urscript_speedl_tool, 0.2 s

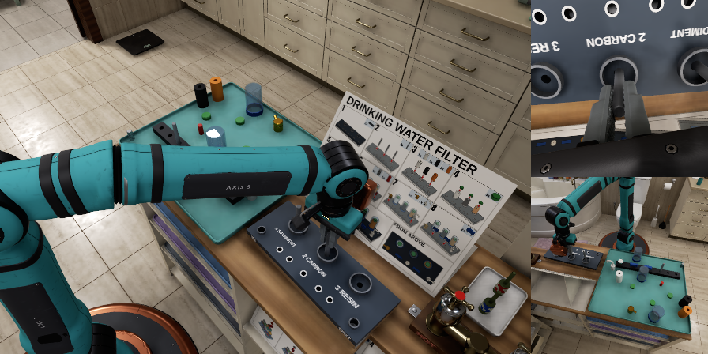R 119 742 485, 1 100 0, -73 1 69, 11. Camera 844, -2 74 67, 100 3 0

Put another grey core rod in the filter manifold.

speedl(in_tool([-0.003, -0.001, 0.006, 0.00, 0.00, 0.00]), a=5)
rq_move(255)
